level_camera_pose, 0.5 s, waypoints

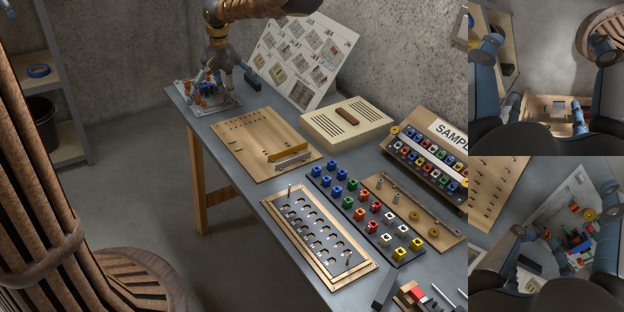R -36 745 1177, 6 100 1, -43 2 90, 12, tips 0 -15 179, 127 0 172, 0 16 179, -127 0 172. L -839 511 1306, 0 100 0, 98 0 -21, 195, tips 0 110 179, 110 0 179, 0 -110 179, -110 0 179. Base. Camera 788, 0 66 75, 100 0 0
R491686544506600501457502590012t500500500i500500500m500500500r500500500 L290628576500600500598500479195t500500500i500500500m500500500r500500500 B500500500

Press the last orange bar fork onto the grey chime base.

R491686544506600502457501590000t500504498m500493497
